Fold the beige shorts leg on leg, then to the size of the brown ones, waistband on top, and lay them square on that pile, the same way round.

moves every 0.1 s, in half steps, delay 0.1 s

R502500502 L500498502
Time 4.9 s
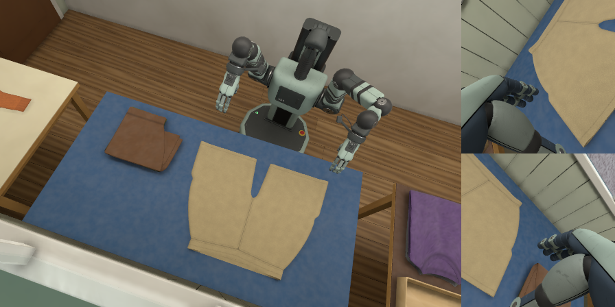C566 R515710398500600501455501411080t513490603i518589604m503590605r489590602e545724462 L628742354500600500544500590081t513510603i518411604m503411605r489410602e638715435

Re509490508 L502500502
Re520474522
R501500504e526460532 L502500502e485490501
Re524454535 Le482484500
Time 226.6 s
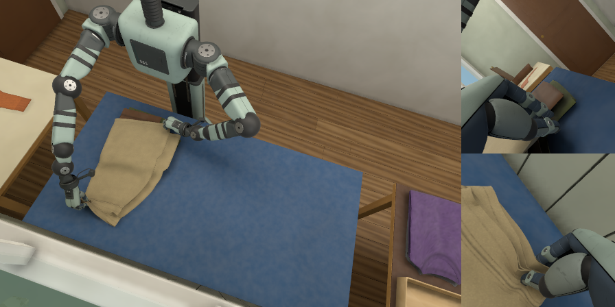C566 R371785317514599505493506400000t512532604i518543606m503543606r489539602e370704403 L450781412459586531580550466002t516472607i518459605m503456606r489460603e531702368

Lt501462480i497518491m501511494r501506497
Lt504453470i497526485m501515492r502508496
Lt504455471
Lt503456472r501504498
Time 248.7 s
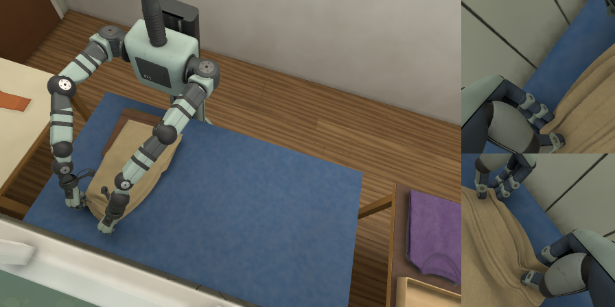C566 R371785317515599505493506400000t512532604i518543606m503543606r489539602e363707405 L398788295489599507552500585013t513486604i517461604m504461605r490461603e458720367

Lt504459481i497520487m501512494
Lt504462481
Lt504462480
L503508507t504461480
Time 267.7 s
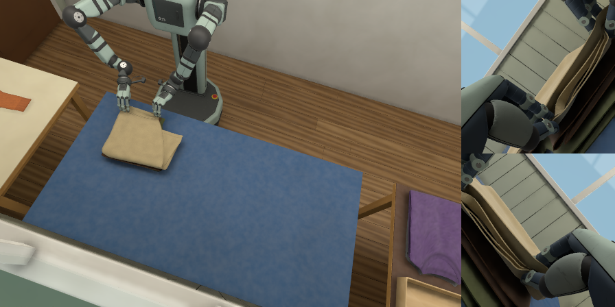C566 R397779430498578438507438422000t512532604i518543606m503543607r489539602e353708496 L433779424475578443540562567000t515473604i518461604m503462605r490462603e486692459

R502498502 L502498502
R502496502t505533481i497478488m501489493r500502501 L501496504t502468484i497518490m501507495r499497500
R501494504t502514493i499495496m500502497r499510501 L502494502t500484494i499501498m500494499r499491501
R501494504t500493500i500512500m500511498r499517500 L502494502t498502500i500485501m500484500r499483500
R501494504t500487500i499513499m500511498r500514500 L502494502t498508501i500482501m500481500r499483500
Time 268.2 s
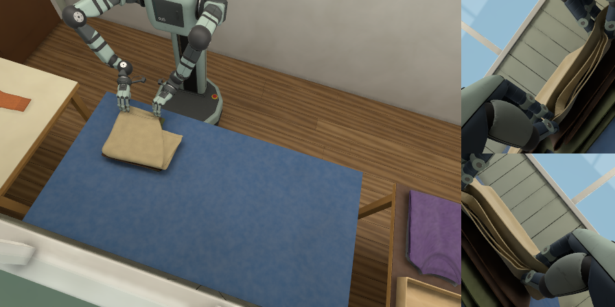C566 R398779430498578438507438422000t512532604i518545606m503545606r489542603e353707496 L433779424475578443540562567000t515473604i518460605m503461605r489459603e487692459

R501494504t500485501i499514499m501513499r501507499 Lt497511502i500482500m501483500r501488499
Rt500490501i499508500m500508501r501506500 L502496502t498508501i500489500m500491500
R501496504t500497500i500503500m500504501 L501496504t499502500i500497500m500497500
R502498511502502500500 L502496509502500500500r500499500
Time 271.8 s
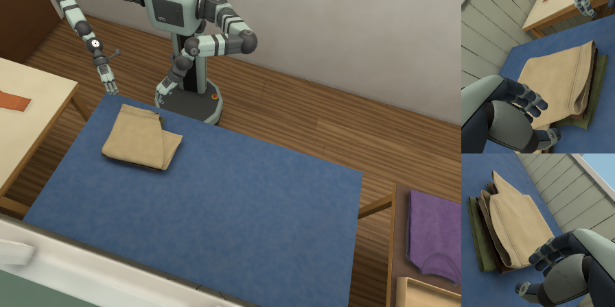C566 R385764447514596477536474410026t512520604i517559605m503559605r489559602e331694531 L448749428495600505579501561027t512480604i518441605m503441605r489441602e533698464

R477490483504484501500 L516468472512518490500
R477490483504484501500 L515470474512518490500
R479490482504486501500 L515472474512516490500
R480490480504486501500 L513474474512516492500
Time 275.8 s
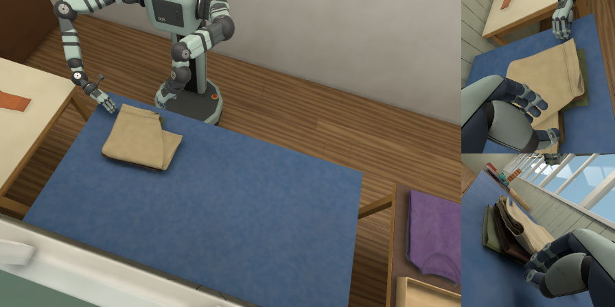C566 R381785434548583470559445442000t513537602i518544604m503544604r489548603e334720518 L455735414515596524592478533027t512480604i518441605m503441605r489441602e509681462

R508506500495498495500
R506502501
hold
hold
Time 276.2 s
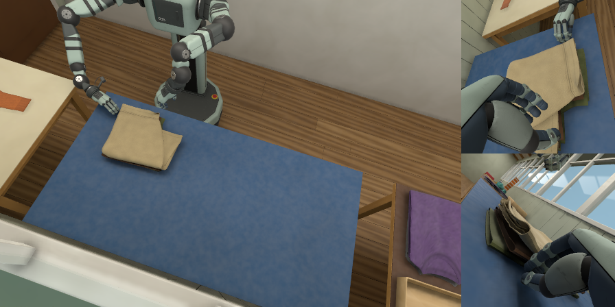C566 R382787434552580468559440445002t513532604i518546605m503547605r489548603e335724517 L455735414515596524592478533027t512480604i518441605m503441605r489441602e509681462

hold
R506498499
R509498496
R511498494
R511498496
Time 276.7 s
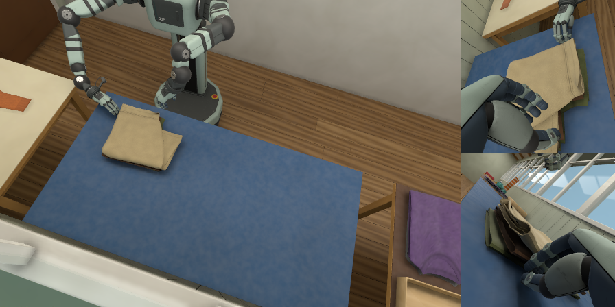C566 R383787433551580468559440445002t513532604i518546605m503547605r489548603e336724517 L455735414515596524592478533027t512480604i518441605m503441605r489441602e509681462

R513498498
R512498500
R514498503
R513498505
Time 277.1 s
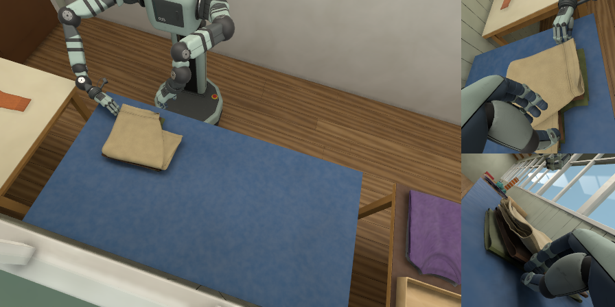C566 R385787432551580468559440445001t513532604i517545605m503547605r489548603e337724516 L455735414515596524592478533027t512480604i518441605m503441605r489441602e509681462

R515498505i500502500
R516498503
R516498503i501503501
R513498505i501504502
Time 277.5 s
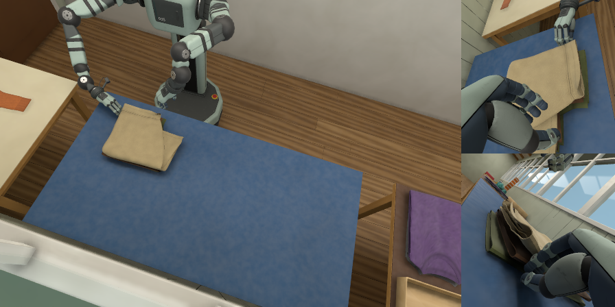C566 R388787433551580468559440445001t513532604i517544604m503547605r489548603e337724515 L455735414515596524592478533027t512480604i518441605m503441605r489441602e509681462

R513498505i501505502
R512498502
Ri500504501
Ri500504501
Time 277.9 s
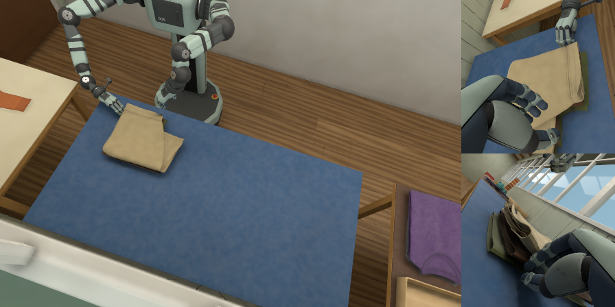C566 R390787433551580468559440445001t513532604i518546605m503547605r489548603e337723515 L455735414515596524592478533027t512480604i518441605m503441605r489441602e509681462

hold
Ri500505501
R497498504t500497500i500508501m500503500r500503500
R487498506t500493500i500513500m500507500r500506500
R474496509t500490500i500516500m500510500r500508500
R467494512498500498500t500489500i500512499m500511500r500511500
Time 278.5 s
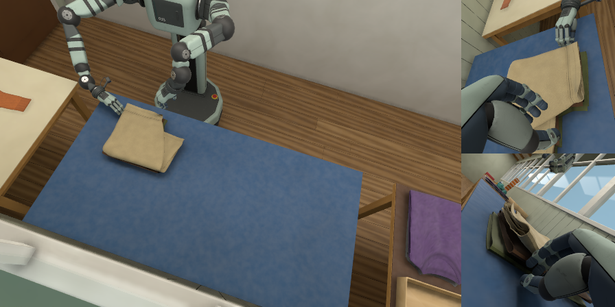C566 R388787434552580468559440445012t513528604i518555605m503551605r489551602e336723516 L455735414515596524592478533027t512480604i518441605m503441605r489441602e509681462

R465490512500500500500t500488500i500508500m500511500r500512500
R469486510505502505500t500488500i500506500m500511500r500512500
R472476509508504512500m500508500
R474466507511504514500
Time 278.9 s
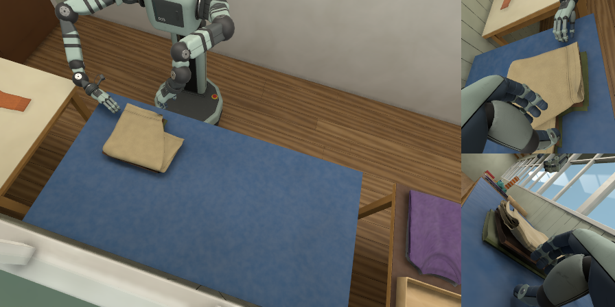C566 R381785436550581469559442443038t512515604i518566605m503565605r489565603e334721519 L455735414515596524592478533027t512480604i518441605m503441605r489441602e509681462

R474456507513504517500
R478448508515504519500e491444515
R485444505515506519500
R493444503517506518500
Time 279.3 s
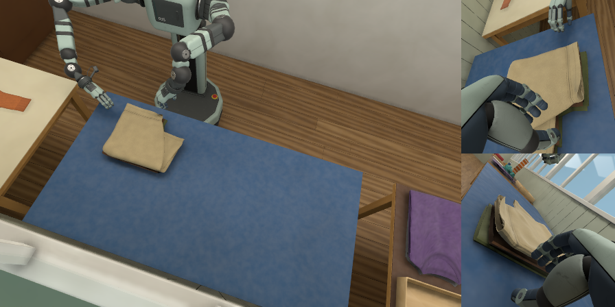C566 R375776437538589476563456436043t512511604i518567605m503568605r489568602e332710523 L455735414515596524592478533027t512480604i518441605m503441605r489441602e509681462

R500446500519506516500
R502446498521506516500
R505444497522506514500
R505444497522506514500
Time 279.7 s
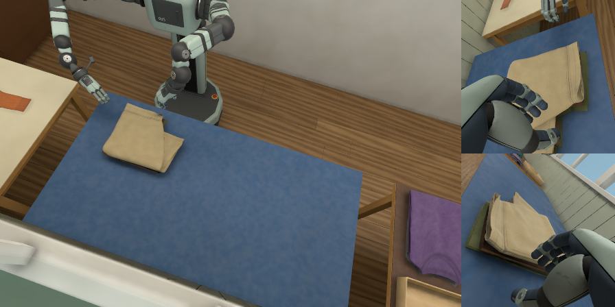C566 R374765437527596488564473428043t512511604i518567605m503568605r489568602e333698524 L455735414515596524592478533027t512480604i518441605m503441605r489441602e509681462

R504446499522506514500
R504446499522508514500
R506446499522506514500
R507448497520506512500
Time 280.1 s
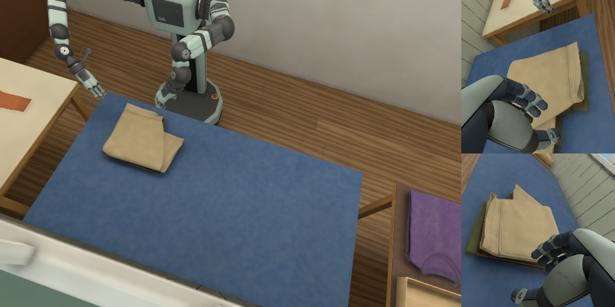C566 R374754437517598503562491422043t512511604i518567605m503568605r489568602e338686521 L455735414515596524592478533027t512480604i518441605m503441605r489441602e509681462

R507450497520506512500
R506454499518506512500
R506454499516504511500
R506458499516504511500
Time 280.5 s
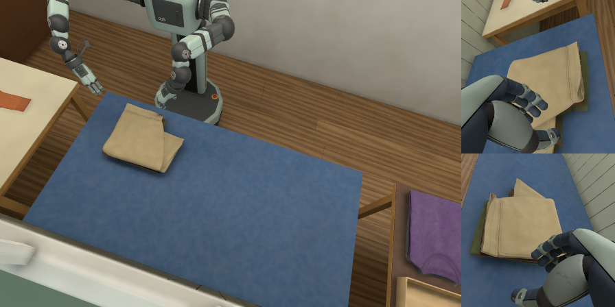C566 R375743437510598516559508419043t512511604i518567605m503568605r489568602e346677517 L455735414515596524592478533027t512480604i518441605m503441605r489441602e509681462

R507460497515504509500
R509464498513504509500
R506472501511504508500
R504484503
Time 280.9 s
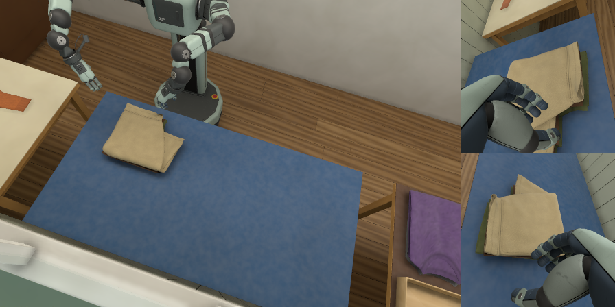C566 R376735436504596526555520419043t512511604i518567605m503568605r489568602e354671513 L456735414515596524592478533027t512480604i518441605m503441605r489441602e509681462

hold
R500498502
hold
hold
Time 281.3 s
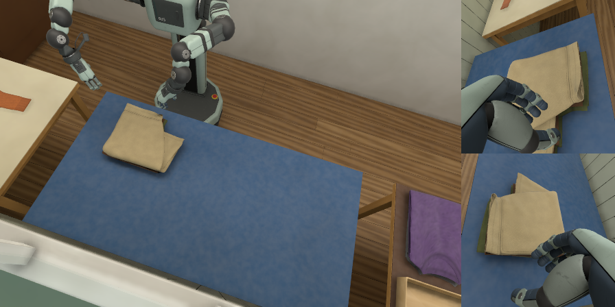C566 R376734436503596528555522419043t512511604i518567605m503568605r489568602e357669512 L455735414515596524592478533027t512480604i518441605m503441605r489441602e509681462

hold
hold
R501500504
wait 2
R502496511500502500500t500499500i500501500m500501500r500501500 L506496509500496500500t501502500i500499500m500499500r500498500
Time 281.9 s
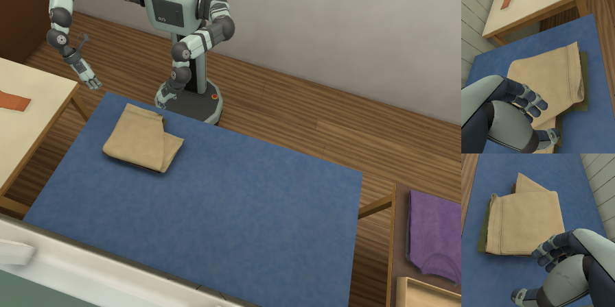C566 R376734436503596528555522419043t512511604i518567605m503568605r489568602e357669512 L456735414515596524592478533027t512480604i518441605m503441605r489441602e509681462

R503494517498504500500t500496500i500504500m500504500r500505500 L509494516500494502500t501505500i500495500m500496500r500495500
R502492523498508500500t500492500i500508500m500508500r500508500 L512492521497492504500t500508500i500492500m500492500r500491500
R503492527498510500500t500490500i500510500m500510500r500510500e480502519 L514490523497490504500t500510500i500490500m500490500r500490500e539496510
R503490527496510499500t500488500i500511500m500511500r500511500 L515488525498488502500t500511500i500489500m500489500r500489500
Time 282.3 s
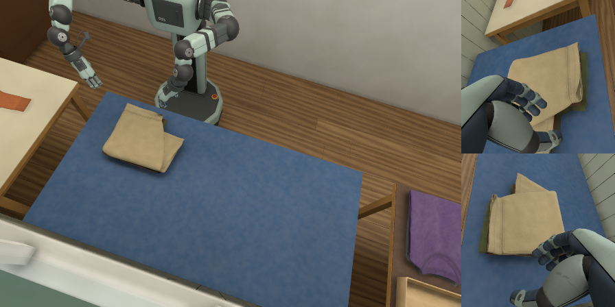C566 R377734439504596527552521417050t512508604i518571605m503571605r489572603e355668515 L457735416513596524591479536035t513484604i518437606m503437605r489437602e514682463

R503490527496510499500t500488500i500511500m500511500r500511499 L515490525498488502500t500512500i500489500m500489500r500489500
R502490529498510500500t500489499i500511499m500511500r500511499 L515488525497488504500t500512500i500489500m500489500r500488500
R502490531498510500500t500493499m500508500 L515488527497488504500t500512500i500489500m500488500r500489500
R502490531496510499500r500505500 L517488528497488504500t500512499i500489499m500488500r500491500
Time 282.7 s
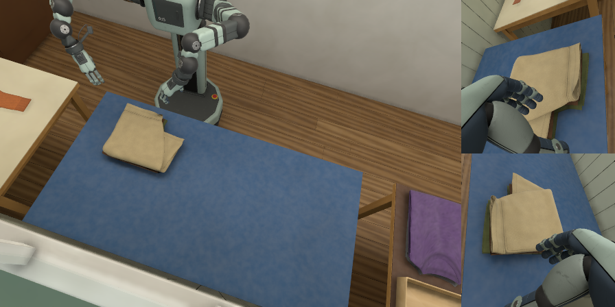C566 R377732444506597525546519413079t512493604i518586605m503585605r489585602e350668522 L460732421509597523588481545062t512498605i518423606m503423605r489423602e524681466

R502490533496512499500 L517488528497488504500t500509498i500491498m500491500r500491500
R502490531496512499500 L515488527498488502500t500505499
R502490529496510499500 L515488525498488502500
R503492527498510500500 L516490523500488502500m500499500
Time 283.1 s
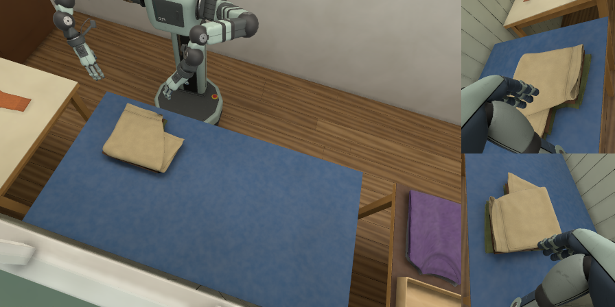C566 R378730450509597521538516409080t512490603i518589604m503589605r489591602e346667529 L463730426505597522584484553081t512510603i518411604m503411605r489411602e533682469

R503492525498508500500 L514490523499490504500
R502492523498508500500 L510492520498492502500
R502492521498506500500 L509494516498492502500
L506496511
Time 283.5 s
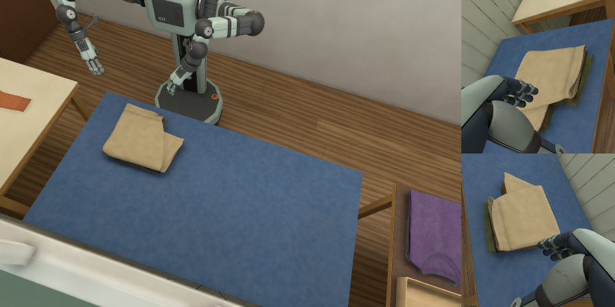C566 R379729455510598519533515407080t512490603i518589604m503589605r489591602e344667535 L466728431502598521579486559081t512510603i518410604m503411605r489410602e538682472

hold
hold
hold
hold
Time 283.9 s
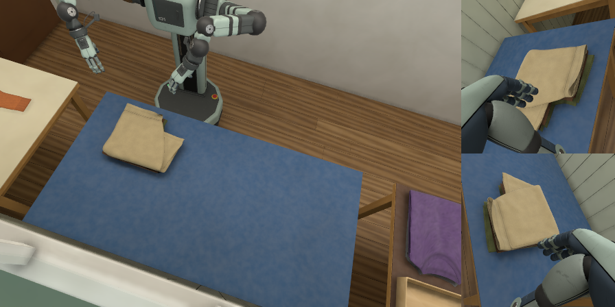C566 R379728456511598518531514406080t512490603i518589604m503589605r489591602e343667536 L467728432501598521578486561081t512510603i518410604m503411605r489410602e540683473

hold
R499498504 L499496504
R499498504
hold
